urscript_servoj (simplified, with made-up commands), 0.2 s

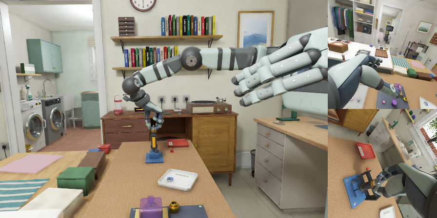R joints 100 17 -18 36 -74 -98 -146, 496 -380 140, 0 1 -100, -95 -32 0, 18, tips 13 22 104, 20 53 106, 5 51 106, -8 36 47. L joints 130 103 68 143 40 6 -8, 418 220 331, 29 -83 -48, -95 -30 -4, 81, tips 13 10 103, 18 -89 104, 3 -89 105, -11 -90 102. Torso joints 780. Base. Camera 593 450 338, -17 -98 -14, -99 17 -2
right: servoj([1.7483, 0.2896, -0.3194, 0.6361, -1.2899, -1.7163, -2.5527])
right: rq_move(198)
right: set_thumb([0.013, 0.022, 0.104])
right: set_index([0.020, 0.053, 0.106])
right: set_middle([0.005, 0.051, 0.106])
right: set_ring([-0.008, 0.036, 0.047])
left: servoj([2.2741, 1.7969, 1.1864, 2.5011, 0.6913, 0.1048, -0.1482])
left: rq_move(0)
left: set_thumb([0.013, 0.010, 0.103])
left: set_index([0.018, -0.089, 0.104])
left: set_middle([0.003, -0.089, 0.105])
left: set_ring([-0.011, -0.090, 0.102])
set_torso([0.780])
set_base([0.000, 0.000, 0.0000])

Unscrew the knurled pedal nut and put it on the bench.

right: servoj([1.7512, 0.2996, -0.3071, 0.6371, -1.2556, -1.7161, -2.5543])
right: rq_move(195)
right: set_thumb([0.013, 0.021, 0.104])
right: set_index([0.020, 0.054, 0.106])
right: set_middle([0.005, 0.052, 0.106])
left: servoj([2.2740, 1.7945, 1.1858, 2.5006, 0.6907, 0.1059, -0.1473])
set_base([0.000, 0.000, 0.0006])
